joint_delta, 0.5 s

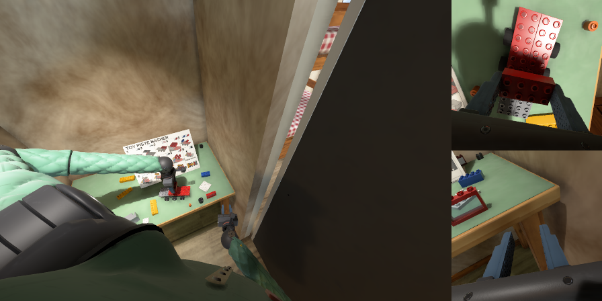R joints 2 13 -64 93 -60 -35 79, 504 210 -7, 82 47 -33, 48 -88 -5, 35. L joints -5 80 -37 116 58 -60 -21, 444 538 98, 0 0 -100, -86 -51 0, 62. Torso joints 901. Base. Head 25 45. Camera 130 42 912, 64 30 -71, 42 -91 0

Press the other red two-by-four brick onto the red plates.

L509480495491491487474490 B500500500 E499500
